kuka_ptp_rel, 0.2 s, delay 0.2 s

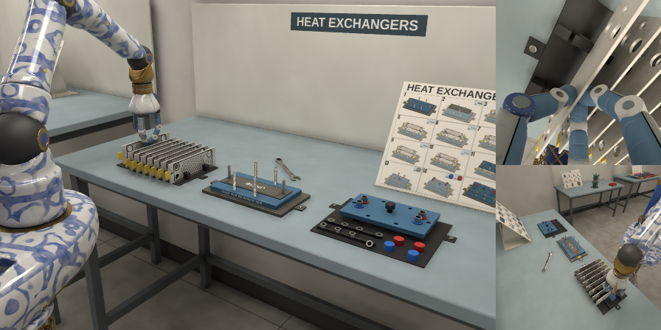R joints -12 35 -21 93 15 54 98, 556 -28 72, 0 0 -100, -39 -92 0, 0, tips 0 -10 146, 5 3 146, -5 3 146. Torso joints 504. Base. Camera -675 -660 496, 91 23 -35, 24 -97 -1

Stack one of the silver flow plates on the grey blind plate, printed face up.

PTP_REL {A1 -0.44, A2 -1.78, A3 -0.64, A4 -2.29, A5 -1.22, A6 4.16, A7 0.45}
GRIP(21.3)
